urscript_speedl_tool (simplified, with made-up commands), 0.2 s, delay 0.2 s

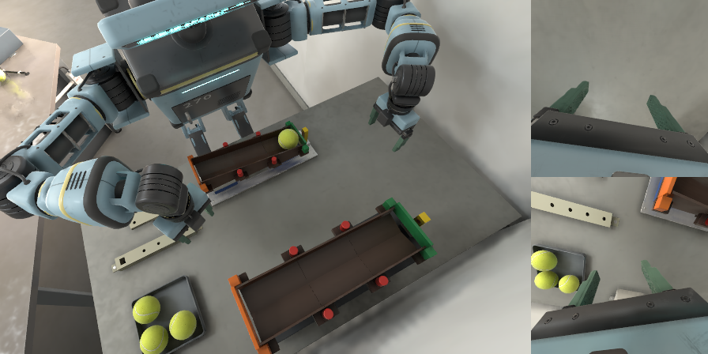R -208 616 194, 2 100 0, 60 -1 80, 74. L 311 683 488, 0 100 1, 45 1 -89, 104. Base. Camera 794, -6 89 46, 100 7 0

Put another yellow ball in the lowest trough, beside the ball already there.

right: speedl(in_tool([-0.038, -0.247, -0.002, 0.03, 0.01, -0.34]), a=5)
right: rq_move(84)
left: speedl(in_tool([0.000, 0.000, 0.000, 0.00, 0.00, 0.00]), a=5)
left: rq_move(15)
set_base([0.000, 0.000, 0.00])
